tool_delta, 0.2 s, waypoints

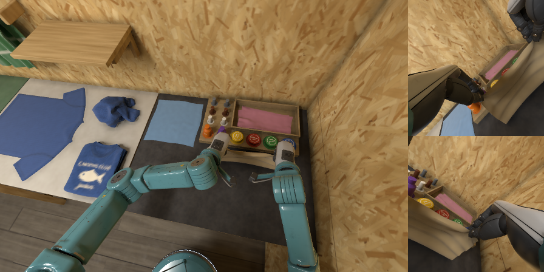R 225 630 255, 11 95 29, 35 -31 89, 0, tips 14 41 125, 21 50 126, 2 47 126. L 36 631 292, 10 95 29, -33 31 -89, 0, tips 14 -40 125, 22 -50 125, 4 -49 125. Base. Camera 781, -5 88 48, 100 6 0

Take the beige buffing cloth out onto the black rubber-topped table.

R496469516501500500500t505530485i498481491m503490494 L504531515497500500501t504470486i497520490m501508495 B501500500
